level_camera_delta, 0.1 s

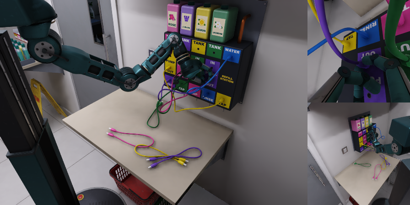R 236 488 876, 73 68 8, 24 -36 90, 22, tips 0 29 106, 14 8 149, -11 6 148. Base. Camera 1713, -1 56 83, 100 2 0

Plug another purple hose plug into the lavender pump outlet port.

R509503515500498500485t500500499i478487485m520488486 B500500500
